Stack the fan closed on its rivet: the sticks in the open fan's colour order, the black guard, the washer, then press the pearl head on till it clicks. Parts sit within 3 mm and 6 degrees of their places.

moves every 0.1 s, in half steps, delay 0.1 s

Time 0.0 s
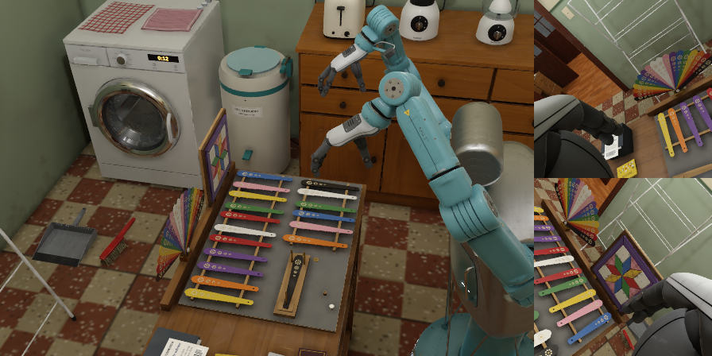C540 R548721615500600500401500489096t515488623i521606624m504606625e599732649 L536701501500600500599500511096t515512623i521394624m504394625e593698457

hold
R500496500 L502496501
R503488499e503488499 L504486501e493498503
R504476501e506478499 L504474501e491490506
R504464501499500502500e507466500 L504464501499500502500e495480508
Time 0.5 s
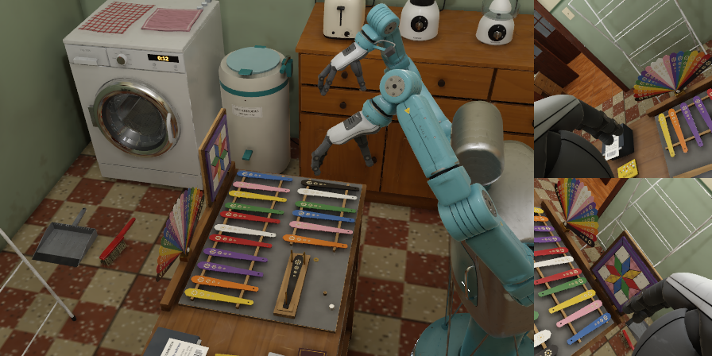C540 R549719615500600500401500489096t515488623i521606624m504606625e599731649 L536699501500600500599500511096t515512623i521394624m504394625e592698458

R504456501e507458497 L504456501e501472513
R503448499e504452493 L502448501e506464520
R502440501e499446490 L502440501500500500500e509460530
R500444500e501448491 L500444500e511458527
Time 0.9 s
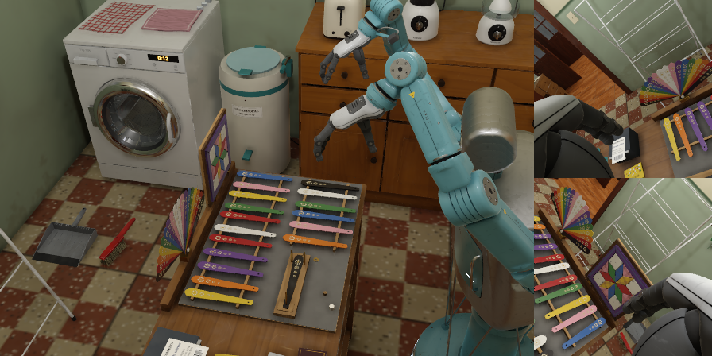C540 R550709615499600499401499489096t515488623i521606624m504606625e600722648 L537688501499600500599501511096t515512623i521394624m504394625e593692461

R500454500502500501500e503454495 L500454500e511460517
R500454500e503456495 L500454500e512460518
R500454500e503454495 L498452499e513460520
R500454500e503454495 L499454502e514458519
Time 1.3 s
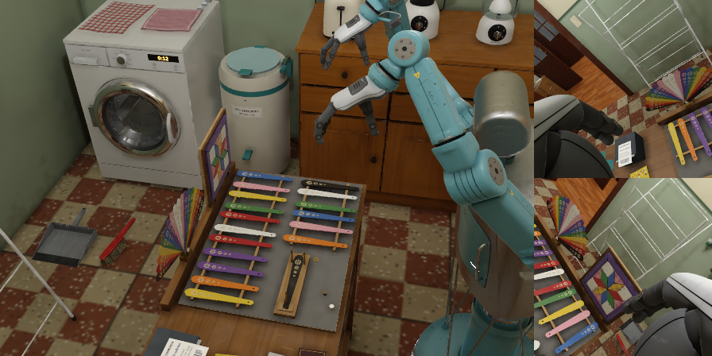C540 R550698615499600500401499489096t515488623i521606624m504606625e601711647 L537678501499600500599501511096t515512623i521394624m504394625e595683466

R500456500e503456495 L499456502e513458516
R498456499e503456495 L498456499e513458516
R497454501e504454493 L498454499e516456523
R498458499e503458495 L498458499e514460519
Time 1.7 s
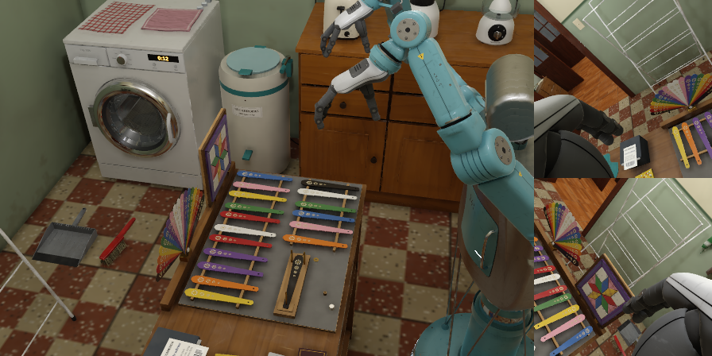C540 R550688615499600500401499489096t515488623i521606624m504606625e601702646 L537668501499600500599501511096t515512623i521394624m504394625e598674470

R500458500e502458494 L499458502e515458524
R500460500e503458495 L497458501e516458523
R497458501e503456495 L497456501e519454529
R497456501e502454494 L497456501e527450539
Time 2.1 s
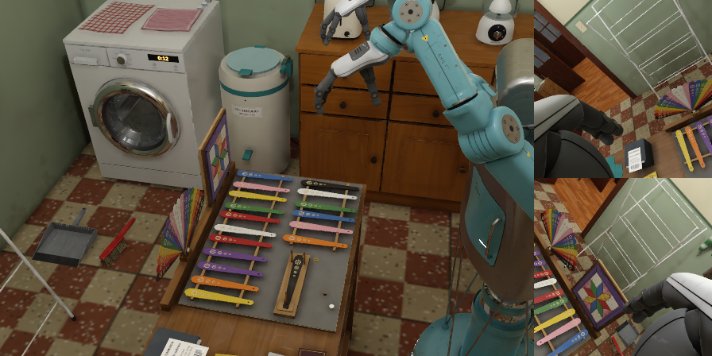C540 R550680615499600500401499489096t515488623i521606624m504606625e602693645 L537659501499600500599501511096t515512623i521394624m504394625e602665475

R498458499e502456494 L497460501e529452540
R497464501499500497500e503460495 L497462501500500500500e526454534
R497470501e506464499 L496470499e506462506
R497478498500500500500e506474502 L496478499e505472503
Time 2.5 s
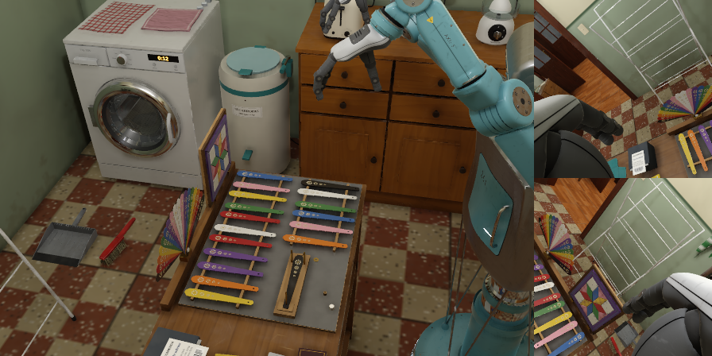C540 R549671615500600500401500489096t515488623i521606624m504606625e602684643 L536651501500600500599500511096t515512623i521394624m504394625e607655483

R497490498 L497490498e510482514
L498498499e512492515
Le506498506
hold
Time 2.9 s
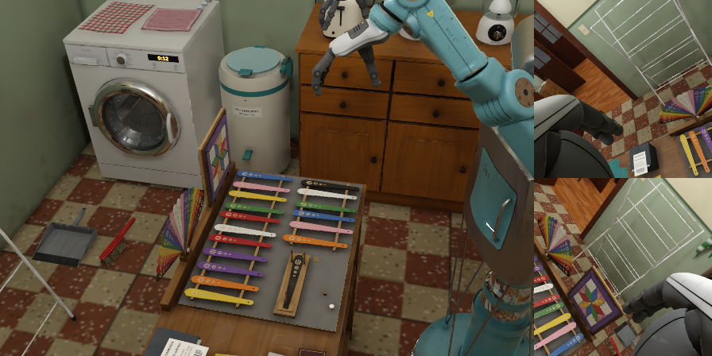C540 R548670615500600500401500490096t515488623i521606624m504606625e603680644 L536649501500600500599500511096t515512623i521394624m504394625e608651484

hold
hold
Le494502494 B501501500
B508503500
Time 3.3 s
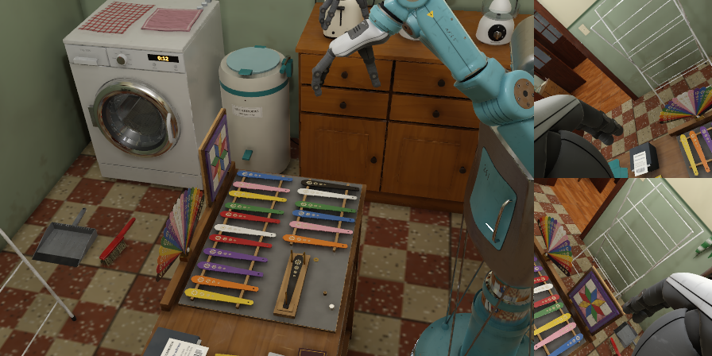C540 R548669615500600500401500489096t515488623i521606624m504606625e603680644 L536649501500600500599500511096t515512623i521394624m504394625e609651485

B520507501
B533511502
B544515502
B552519503
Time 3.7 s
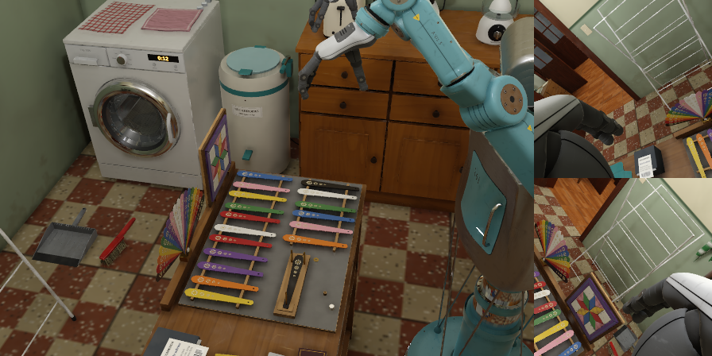C540 R539669610499600500401499489096t515488623i521606624m504606625e595680640 L526649496499600500599501511096t515512623i521394624m504394625e601651480

B556521503
B558521503
B556520503
B552518502
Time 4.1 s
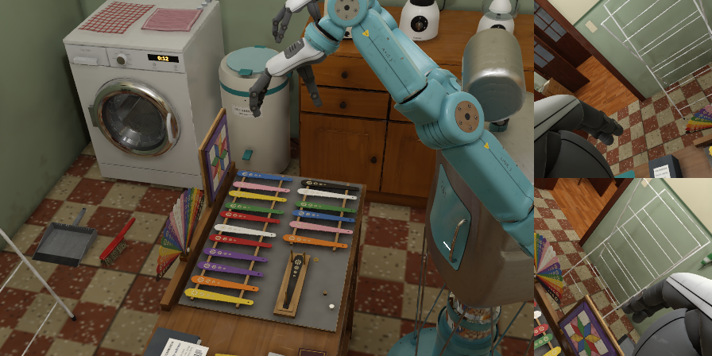C540 R514669597500600500401500488096t515488623i521606624m504606625e571680628 L502649483500600500599500512096t515512623i521394624m504394625e578651468

B545516502
B535512502
B523508501
B511504500
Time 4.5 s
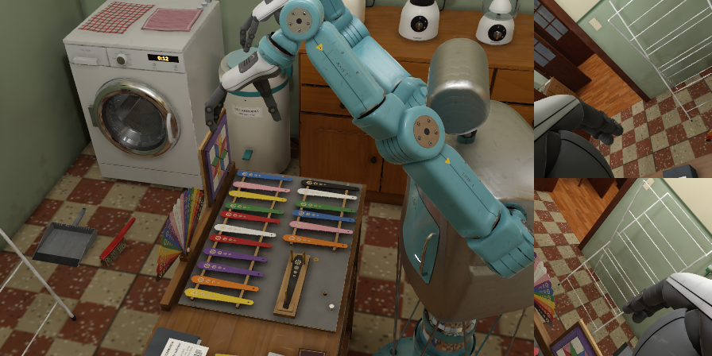C540 R495669587500600500401500488096t515488623i521606624m504606625e551680618 L485650473500600500599500512096t515512623i521394624m504394625e559651458

hold
hold
R502500501
hold
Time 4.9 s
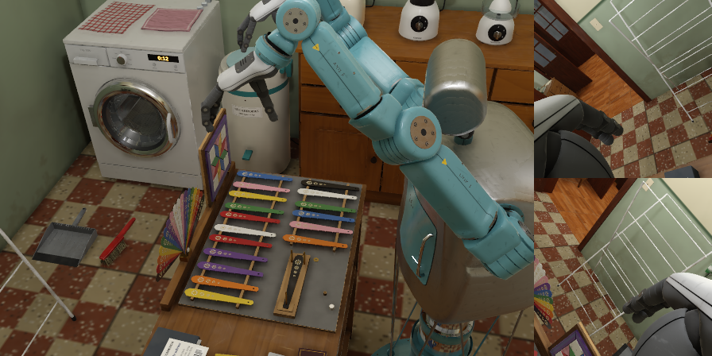C540 R495669587500600500401500488096t515488623i521606624m504606625e549680617 L484649473500600500599500512096t515512623i521394624m504394625e557651457

hold
hold
hold
hold
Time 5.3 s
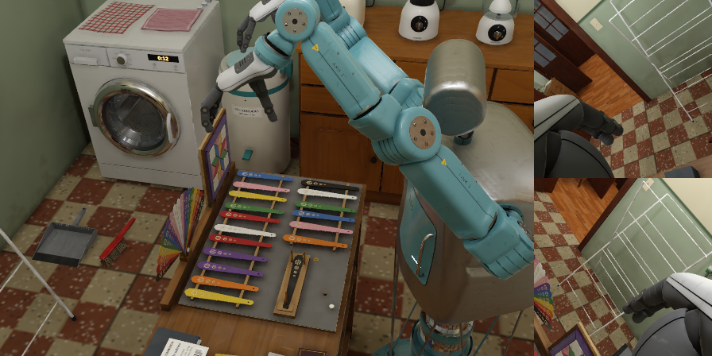C540 R495669587500600500401500488096t515488623i521606624m504606625e549680617 L484649473500600500599500512096t515512623i521394624m504394625e557651457

hold
Ri501500500m501500500
Ri502500500m502500500
Ri502500500
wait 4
R502506482t500503501i500493501m500496500
R504514462t500509501i500488501m500491500e507496504
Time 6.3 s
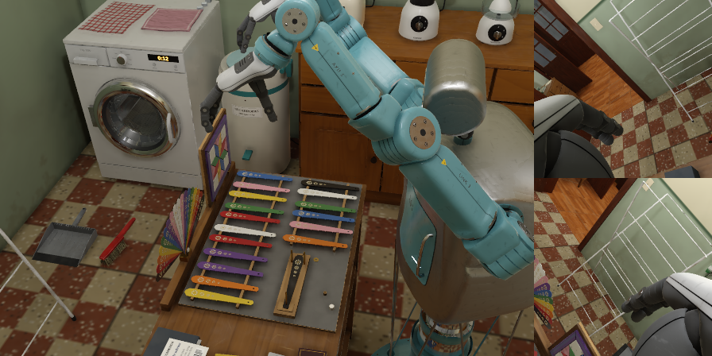C540 R495669587500600500401500488096t515488623i523605624m506606625e549680617 L484649473500600500599500512096t515512623i521394624m504394625e557651457

R507532442500498500500t500511501i501486500m500488500e515496510
R509552432500496500500t500511500i501489500m500488500e511508512
R508576429500496500500t500511500i500488500m501488500
R506594432499494502500t500512500i500487500m501488500
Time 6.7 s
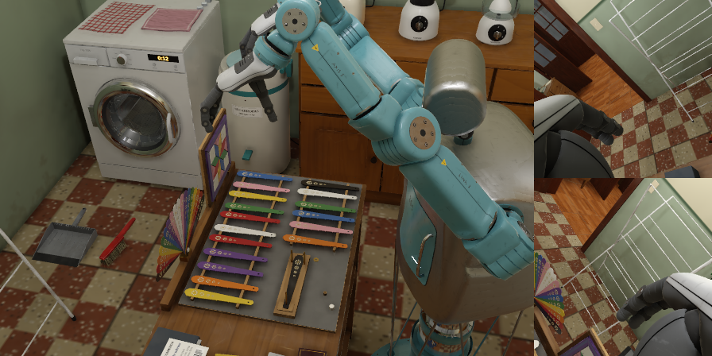C540 R496676576499600500401499486077t515500624i524590625m506594625e550680618 L484649473500600500599500512096t515512623i521394624m504394625e556651457

R507606442497494501500t500513500i500488500m500488500
R507612452497494501500t500511500i500488500m500488500
R505616460497494501500t500510500i500495500m500488500
R504618464499492502500t500510500i500495500m500493500
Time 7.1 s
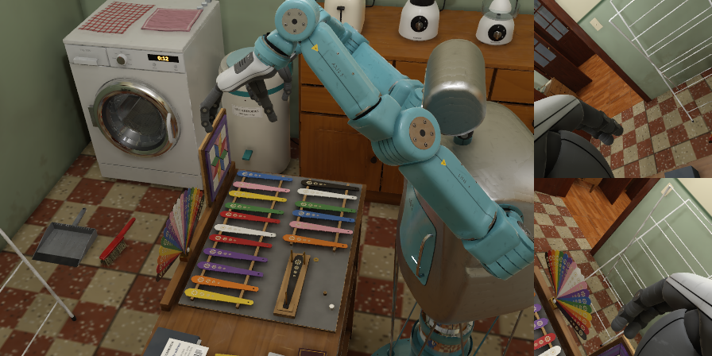C540 R497697564499600500402499483047t515514624i524574625m506578625e551689622 L484649473500600500599500512096t515512623i521394624m504394625e556651457

R504620469500492500500t500508500i500497500m500495500
R503620473500492500500t500503500i500497500m500497500
R502620475499494502500t500502499m500498499
R503620478499494502500t501512497i499493499m500493498
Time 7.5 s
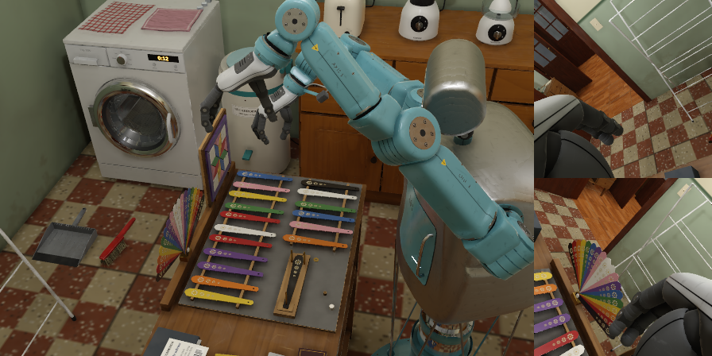C540 R498722557498600500403498477031t515524625i524569625m507570625e553698625 L484649473500600500599500512096t515512623i521394624m504394625e556651457

R504620476499492502500t500503500i500498500m500498500
R504620476499492502500t500508498i499496499m500496499e500532500
R504620476499494502500t499495501i500504500m500503501e493532496
R503616478500496500500
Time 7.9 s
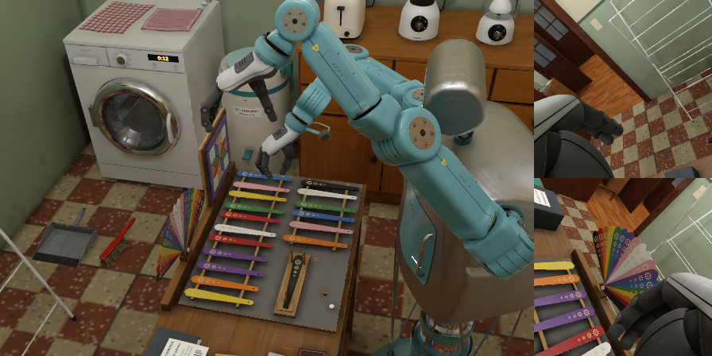C540 R498748552497600499404497472020t516530623i523565625m507566624e554706626 L484649473500600500599500512096t515512623i521394624m504394625e556651457

R502606479500496500500
R502592482499496502500
R503570485
R501550491
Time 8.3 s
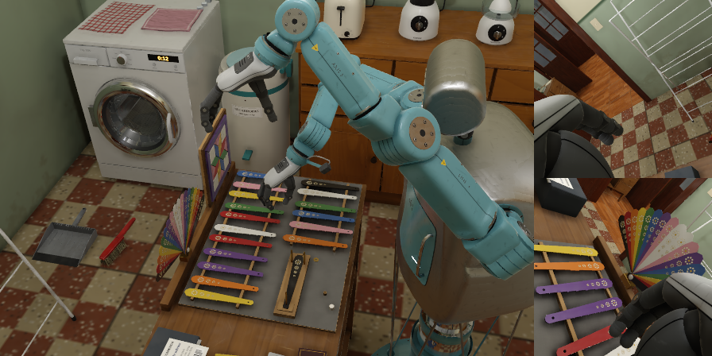C540 R499770547497600499405497469028t515526624i523569625m507568625e551714623 L484649473500600500599500512096t515512623i521394624m504394625e556651457

R501526496
hold
hold
hold
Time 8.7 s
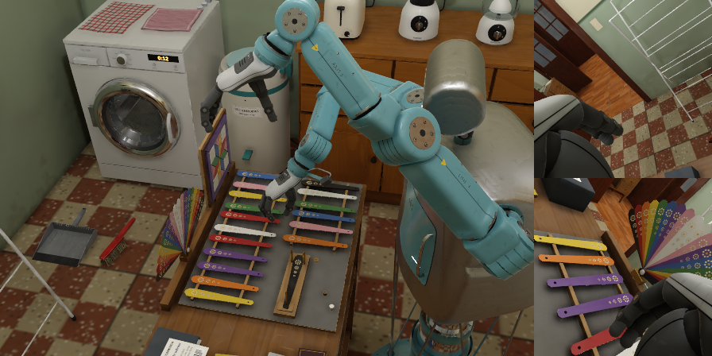C540 R499777546497600499405496469028t515526624i523569625m507568625e550717622 L484649473500600500599500512096t515512623i521394624m504394625e556651457

hold
R481506500500486500500
R464514500501472498500
R451518499499454497500
R446520498498442499500e482484491
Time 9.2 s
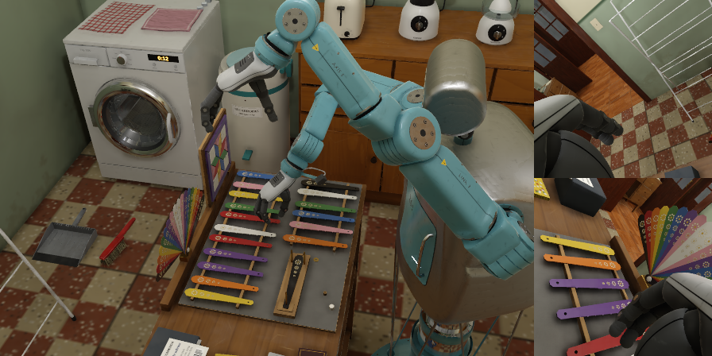C540 R494779546498600499410498456028t515526624i523569625m507568625e550717622 L484649473500600500599500512096t515512623i521394624m504394625e556651457

R448518499497440501500
R451516501499442502500
R454516501500442500500
R455520499500442500500
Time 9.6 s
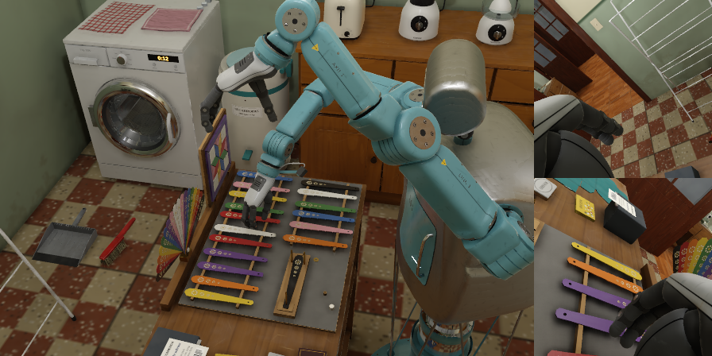C540 R484783546499600497436497423028t515526624i523569625m507568625e545714619 L484649473500600500599500512096t515512623i521394624m504394625e556651457

R455526499498442499500
R455540499498442499500
R463544497497452501500
R478542497499474502500
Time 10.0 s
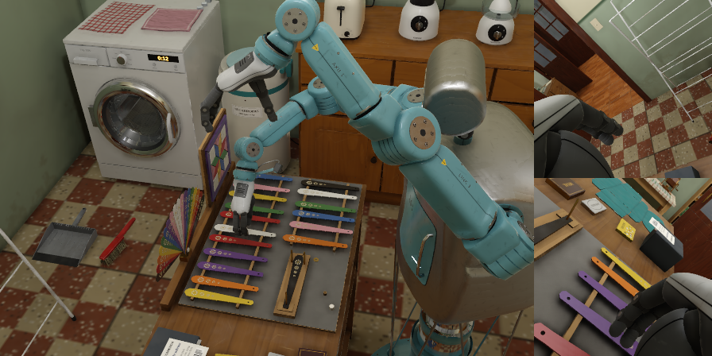C540 R474790546502600496472497404028t515526624i523569625m507568625e536720609 L484649473500600500599500512096t515512623i521394624m504394625e556651457

R490530501
R497516501
R499506502500500500500
hold
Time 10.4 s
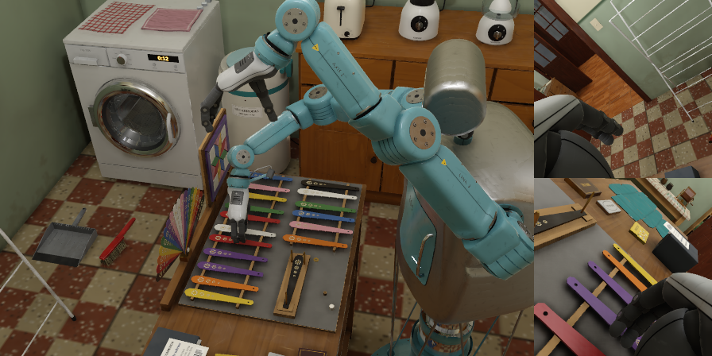C540 R472795546501600496479496402028t515526624i523569625m507568625e533726603 L484649473500600500599500512096t515512623i521394624m504394625e556651457

R500500500
hold
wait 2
R499504502
R499510502
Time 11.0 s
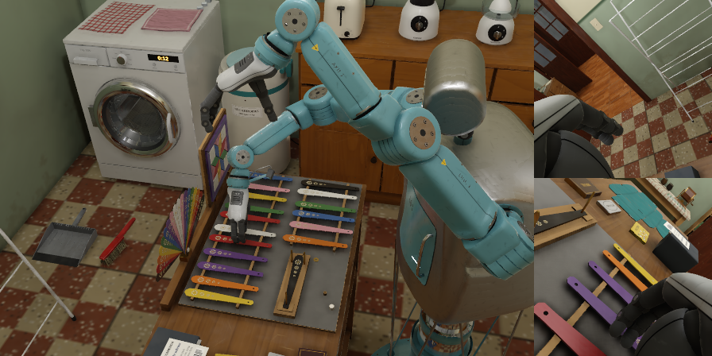C540 R472795546502600496479496402028t515526624i523569625m507568625e533726603 L484649473500600500599500512096t515512623i521394624m504394625e556651457

R499512502
R500512500
R500510500
R500512500
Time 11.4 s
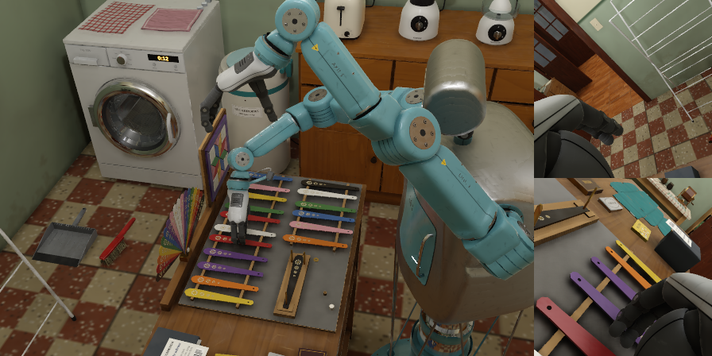C540 R472798546502600496479496402028t515526624i523569625m507568625e533727602 L484649473500600500599500512096t515512623i521394624m504394625e556651457

R500512500
R500512500
R500510500
R500508500
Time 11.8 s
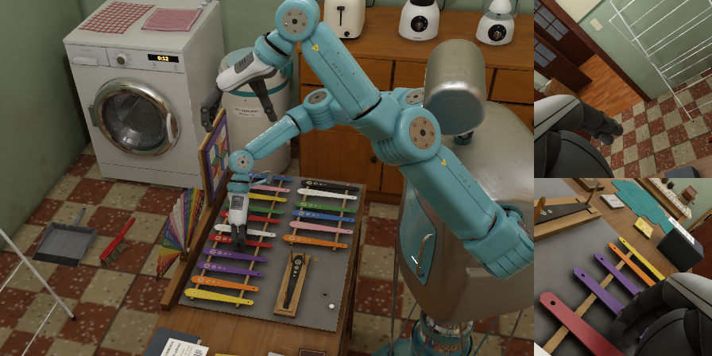C540 R472800546502600496479496402028t515526624i523569625m507568625e533728602 L484649473500600500599500512096t515512623i521394624m504394625e556651457

R500506500
R500506500
R500506500
R500506500
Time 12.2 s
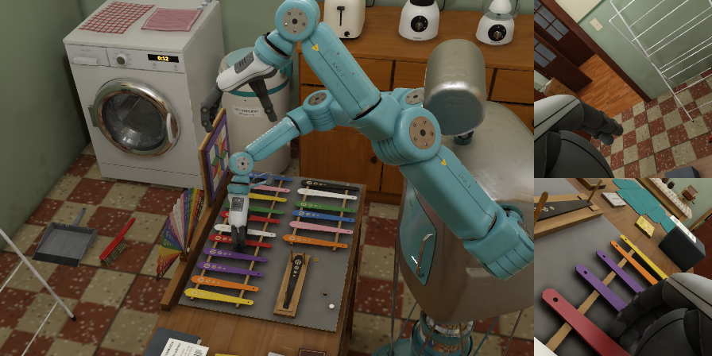C540 R472801546502600496479496402028t515526624i523569625m507568625e533729601 L484649473500600500599500512096t515512623i521394624m504394625e556651457

R500506500e497496498
R500506500
R500500500
hold
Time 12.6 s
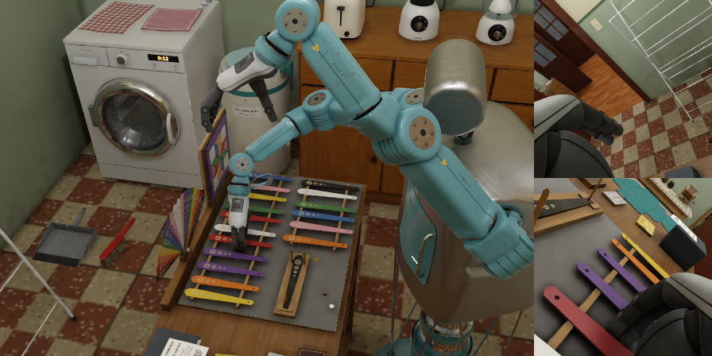C540 R472802546502600496479497402028t515526624i523569625m507568625e532729601 L484649473500600500599500512096t515512623i521394624m504394625e557651457

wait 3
Rt501499501
Rt501501500m500499500
Rt500504500i500496500m500495500
Rt500505500
Ri500496500m500495500
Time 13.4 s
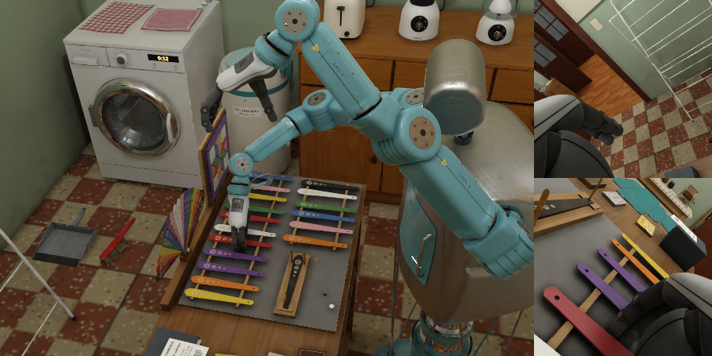C540 R472802546502600496479497402026t515526624i523568625m507567625e532729601 L484649473500600500599500512096t515512623i521394624m504394625e557651457

Rt500505500i500496500m500496500
Rt500502500i500496500
Rt500503499i500501500m500499499
Rt500506498i500501500m500499499
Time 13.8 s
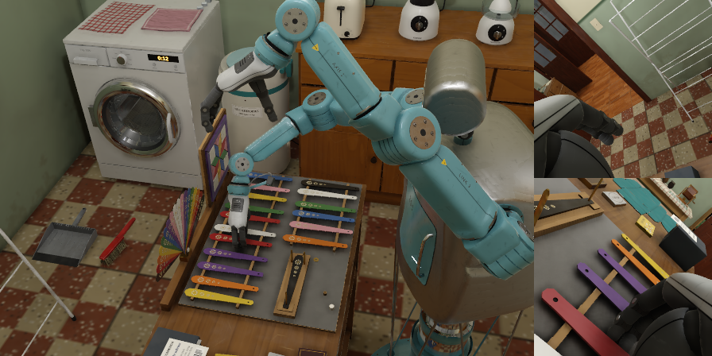C540 R472802546502600496479497402019t515528625i523563625m507562626e532729601 L484649473500600500599500512096t515512623i521394624m504394625e557651457

R500500500
R500486500t500506499i500498500m500496499
R500466500t500504499
R501438498
